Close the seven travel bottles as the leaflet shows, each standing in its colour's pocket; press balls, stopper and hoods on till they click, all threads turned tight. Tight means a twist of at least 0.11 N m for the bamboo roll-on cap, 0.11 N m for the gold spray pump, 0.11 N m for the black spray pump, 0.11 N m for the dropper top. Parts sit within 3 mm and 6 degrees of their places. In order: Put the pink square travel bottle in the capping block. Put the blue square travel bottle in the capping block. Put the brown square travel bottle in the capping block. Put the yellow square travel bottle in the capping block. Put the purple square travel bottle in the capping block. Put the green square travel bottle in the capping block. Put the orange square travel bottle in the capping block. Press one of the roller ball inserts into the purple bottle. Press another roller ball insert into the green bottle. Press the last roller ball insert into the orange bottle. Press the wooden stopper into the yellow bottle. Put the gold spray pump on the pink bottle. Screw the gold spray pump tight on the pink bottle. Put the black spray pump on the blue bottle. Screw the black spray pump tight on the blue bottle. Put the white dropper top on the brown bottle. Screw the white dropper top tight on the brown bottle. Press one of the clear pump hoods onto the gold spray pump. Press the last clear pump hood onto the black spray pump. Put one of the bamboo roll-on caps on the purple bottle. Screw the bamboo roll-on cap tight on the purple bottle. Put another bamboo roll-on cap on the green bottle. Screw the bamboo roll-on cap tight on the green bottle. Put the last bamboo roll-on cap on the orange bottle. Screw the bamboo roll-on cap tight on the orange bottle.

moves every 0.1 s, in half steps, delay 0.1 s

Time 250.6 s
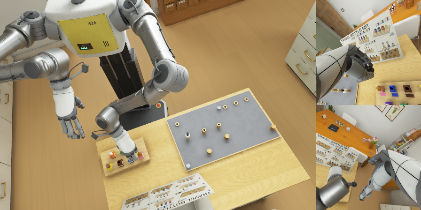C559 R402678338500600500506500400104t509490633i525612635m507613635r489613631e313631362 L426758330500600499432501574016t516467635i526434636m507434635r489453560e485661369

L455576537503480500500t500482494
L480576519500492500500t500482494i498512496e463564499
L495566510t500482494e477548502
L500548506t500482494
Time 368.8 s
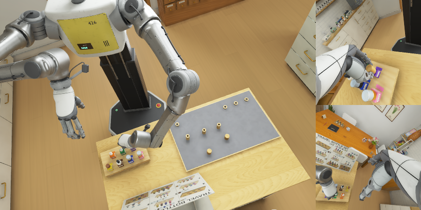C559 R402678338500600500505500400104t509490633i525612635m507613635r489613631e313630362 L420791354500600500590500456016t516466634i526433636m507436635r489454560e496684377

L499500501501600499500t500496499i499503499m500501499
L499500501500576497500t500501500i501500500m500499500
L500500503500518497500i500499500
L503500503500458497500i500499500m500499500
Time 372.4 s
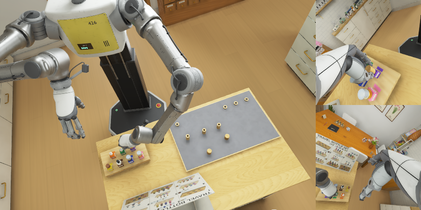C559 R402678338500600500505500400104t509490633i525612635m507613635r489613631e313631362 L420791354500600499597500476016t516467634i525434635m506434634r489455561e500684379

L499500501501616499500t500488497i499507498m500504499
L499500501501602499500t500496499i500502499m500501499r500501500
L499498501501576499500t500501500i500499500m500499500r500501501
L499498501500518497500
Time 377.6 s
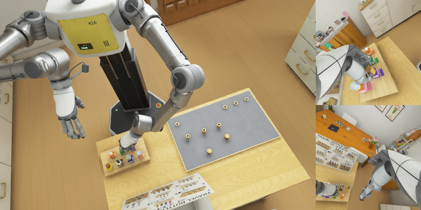C559 R402678338500600500505500400104t509490633i525612635m507613635r489613631e313630362 L419791354500600501585500553028t515472634i526428635m507428635r489455566e501679378

L503498503499382499500
L505500506499382496500
L501500507499384496500i500501500m500501500r500500501e455572499
L498502507499398496500t501496500i500505500m500505500r500500501
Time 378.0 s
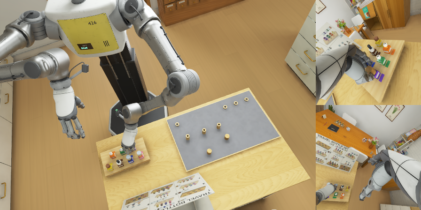C559 R402678338500600500506500400104t509490633i525612635m507613635r489613631e313630362 L420791353498600501517499599028t515472634i526427635m507428635r489457570e496685377

L498500504499416496500e452556499
L498500504499448496500i500505500m500505500
L498498504t500502500i500505500m500505500
L498498504499496499500i499500500m500502500
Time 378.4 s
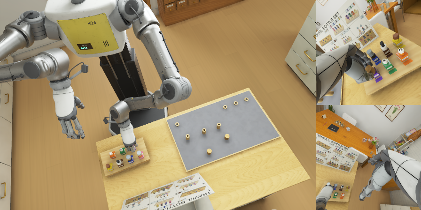C559 R402678338500600500506500400104t509490633i525612635m507613635r489613631e313630362 L420791354499600501468499595020t515469634i526433636m507433635r489457571e489696378

L500498503t501493499i499501499m500501499
Lt502485497i499504498m500503498r500500497
L499498501499522499500t501482495i499508497m499507496
L499498501499552499500t501486495i499509497m499508496r500500497e523464495
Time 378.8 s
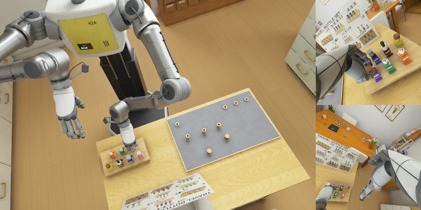C559 R402678338500600500506500400104t509490633i525612635m507613635r489613631e313630362 L420791354500600500468500595018t516467634i526433635m507434635r489456569e488697378

L500498500500582500500t501486496i498510497m499509497r500500497
L500498500501604501500t501486496r500500497e544436500
L501498501501614501500t501485496m500507497r500500497e547432503
L501498501501618501500t501485496r500499497e538444505
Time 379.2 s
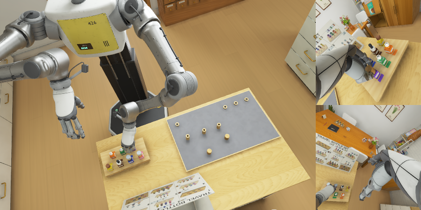C559 R402678338500600500506500400104t509490633i525612635m507613635r489613631e313631362 L419791354501600500528500596017t516468634i525434635m506435635r489456566e494688377

L501498501501618501500t500485496r500499497
L501500501501618501500t500484496m500506498r500499497
L503500503501618501500t500484496r500499498
L504500504503618500500t500484496i499508498
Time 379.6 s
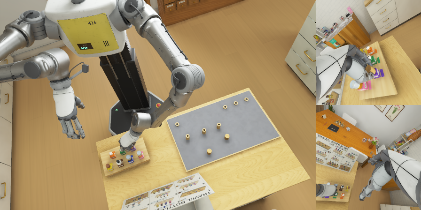C559 R402678338500600500506500400104t509490633i525612635m507613635r489613631e313630362 L419792354501600499590500543017t516468634i525434635m506435635r489455562e501680379

L504500502503618500500t500484495r500498499
L501500501503618500500t500484495
L499500501503618500500t500485495i499509497
L499500501503616500500t500487496i499508497
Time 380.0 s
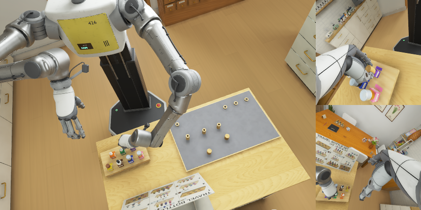C559 R402678338500600500505500400104t509490633i525612635m507613635r489613631e313630362 L420792354500600499592500462017t516467634i526434635m506435635r489453560e498686378

L499500501501606499500t500494499i499504499m500503499
L499500501501588499500t500499500i500499500m500499500
L500500503500536497500t500501500
L500500503500474497500i500499500m500499500
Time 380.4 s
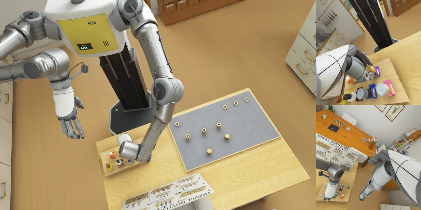C559 R402678338500600500506500400104t509490633i525612635m507613635r489613631e313630362 L420792354499600500548500412019t515468634i526433635m506434635r489453560e481687371

L503498503501426499500m500499500
L503498503500398500500t500501500i499498500m500498500
L503498503500386500500t500503500i500496500m500497500
L500496503499382501500i500497500m500497500
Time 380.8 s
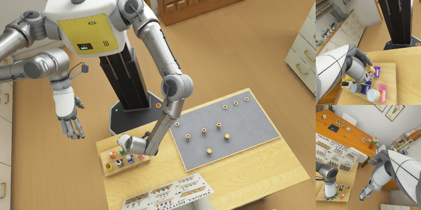C559 R402678338500600500506500400104t509490633i525612635m507613635r489613631e313630362 L420792354501600500586499450022t515470634i525431635m506432635r489453560e490687375

L499496501497382503500t500501500
L496496501497382503500t500499500i500499500m500498500r500501502
L496496501498382504500t500499500i500499500m500498500r500503506
L496496501497382503500r500503507
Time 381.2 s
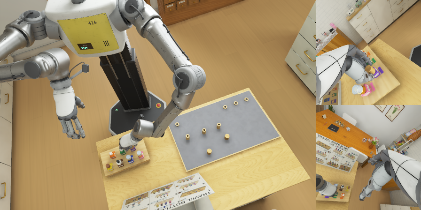C559 R402678338500600500505500400104t509490633i525612635m507613635r489613631e313630362 L420792354500600501595499531027t515471634i526428635m506429635r489454562e502683380

L499498501499382501500r500502507e468500481
L500498503499382499500e479542498
L503500506500382497500
L504500507499384496500i500501500m500501500r500500502e460574502
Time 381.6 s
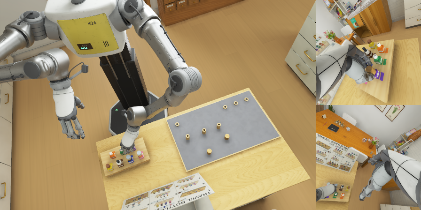C559 R402678338500600500506500400104t509490633i525612635m507613635r489613631e313631362 L419791353498600501541499591027t515471634i526428635m506427635r489457570e498682378

L501500504497394497500t501496500i500504500m500504500e449568498
L497498506499410496500i500505500m500505500
L497498506499442496500t501496500i500505500m500505500
L497500506499474496500t500499500i500506500m500505500
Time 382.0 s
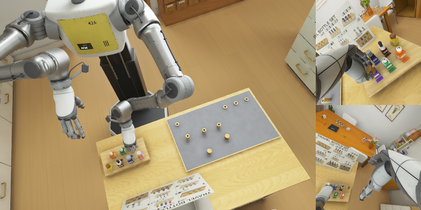C559 R402678338500600500506500400104t509490633i525612635m507613635r489613631e313630362 L420791354498600501473499596021t515468634i526431636m506432635r489457571e491695379

Lt500501500i500500499m500505500
Lt500497499i500502499m500501499
Lt501489497i499504498m500502498r500500498
L500498500500520500500t502483495i499507498m500505497r500500497e506482495
